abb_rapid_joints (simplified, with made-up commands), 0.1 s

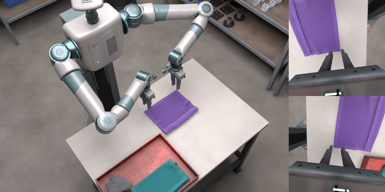R joints 67 5 -96 117 -117 95 23, 379 79 82, 6 0 -100, 100 -1 6, 36. L joints 77 66 -109 138 59 -73 -12, 381 316 81, 5 0 -100, -100 1 -5, 36. Torso joints 792. Base. Camera 1256 -505 1690, -48 31 -82, 61 79 -6
T_ROB_R: MoveAbsJ [66.8,5.0,-96.2,117.2,-117.5,94.7,23.0], v10, fine, tool0;
T_ROB_R: g_MoveTo 36.1;
T_ROB_L: MoveAbsJ [76.7,66.2,-109.4,138.1,58.7,-73.1,-12.5], v10, fine, tool0;
T_ROB_L: g_MoveTo 35.5;
Set_torso [791.8];
Set_base [0.0,0.0,0.0];

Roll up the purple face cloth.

T_ROB_R: MoveAbsJ [66.0,5.1,-97.0,116.5,-118.6,94.0,22.5], v40, fine, tool0;
T_ROB_L: MoveAbsJ [75.5,65.7,-109.9,137.2,57.2,-72.2,-12.3], v50, fine, tool0;
